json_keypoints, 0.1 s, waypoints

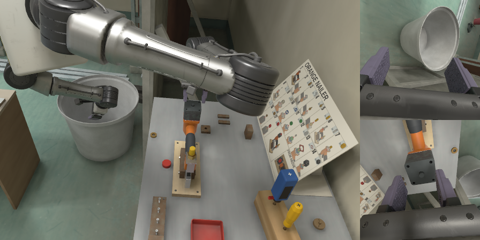R 404 -191 285, 0 -1 -100, -85 53 0, 50. L 162 236 -11, -25 65 -72, 38 75 54, 94. Base. Camera -57 -832 891, 40 62 -67, 87 -48 8
{"right": {"points": [403.5, -189.9, 405.1, 433.2, -209.1, 285.3, 374.0, -172.5, 285.0]}, "left": {"points": [191.3, 158.5, 75.9, 183.2, 278.8, 20.1, 140.4, 193.2, -41.8]}, "base": [0.0, 0.0, 0.000]}

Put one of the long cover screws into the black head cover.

{"right": {"points": [386.9, -220.1, 409.0, 401.7, -239.9, 289.0, 363.9, -209.0, 289.2]}, "left": {"points": [190.2, 158.9, 76.8, 182.5, 279.0, 20.4, 139.8, 193.2, -41.3]}, "base": [-0.1, -0.2, 0.000]}
